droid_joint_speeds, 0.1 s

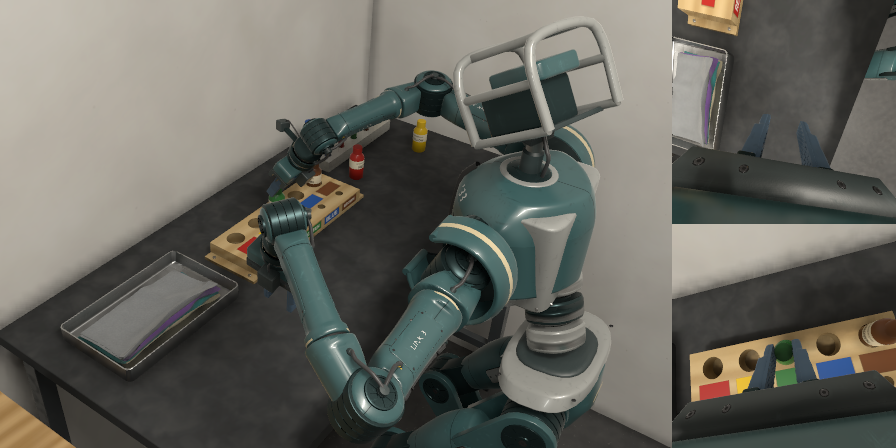R joints 99 12 -99 83 -113 77 78, 588 -7 94, 55 -4 -84, -4 -100 1, 23. L joints 114 97 -85 127 -70 99 -56, 307 361 171, 18 -20 -96, -98 1 -18, 38. Torso joints 294. Base. Camera -274 1147 1031, 42 -69 -58, -84 -54 4

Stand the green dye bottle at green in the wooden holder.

[0.02, 0.00, 0.01, 0.01, 0.01, 0.02, 0.00, 0.58, 0.00, 0.00, 0.00, 0.00, 0.00, 0.00, 0.00, 0.65, 0.000, 0.000, 0.000, 0.00]
